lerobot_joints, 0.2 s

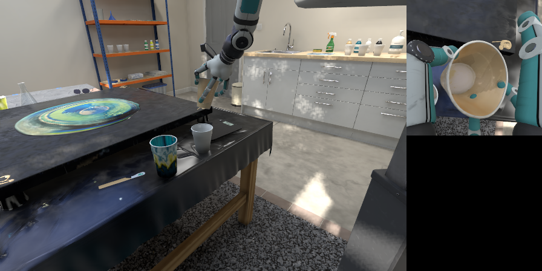R joints 83 66 82 104 22 -6, 234 -718 243, 43 -53 -73, -90 -20 -38, 80, tips 0 -48 146, 89 -29 145, 27 39 146, -28 39 146, -89 -29 145. Torso joints 890. Camera 271 168 433, -1 -90 -43, -100 2 -3
{"j1.pos": 83.5, "j2.pos": 66.1, "j3.pos": 81.5, "j4.pos": 103.8, "j5.pos": 22.1, "j6.pos": -5.8, "grip.pos": 50, "thumb_x.pos": 0.0, "thumb_y.pos": -47.8, "thumb_z.pos": 146.1, "index_x.pos": 89.4, "index_y.pos": -28.7, "index_z.pos": 145.5, "middle_x.pos": 27.1, "middle_y.pos": 39.2, "middle_z.pos": 146.1, "ring_x.pos": -28.0, "ring_y.pos": 39.2, "ring_z.pos": 146.5, "little_x.pos": -88.7, "little_y.pos": -29.3, "little_z.pos": 145.2, "t1.pos": 890.2}

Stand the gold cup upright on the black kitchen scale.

{"j1.pos": 84.7, "j2.pos": 73.0, "j3.pos": 74.1, "j4.pos": 110.7, "j5.pos": 23.3, "j6.pos": -20.8, "grip.pos": 41, "thumb_x.pos": 0.0, "thumb_y.pos": -23.1, "thumb_z.pos": 138.8, "index_x.pos": 89.1, "index_y.pos": -28.5, "index_z.pos": 145.6, "middle_x.pos": 13.9, "middle_y.pos": 19.3, "middle_z.pos": 140.0, "ring_x.pos": -14.2, "ring_y.pos": 19.2, "ring_z.pos": 139.5, "little_x.pos": -89.1, "little_y.pos": -29.2, "little_z.pos": 144.9, "t1.pos": 890.3}
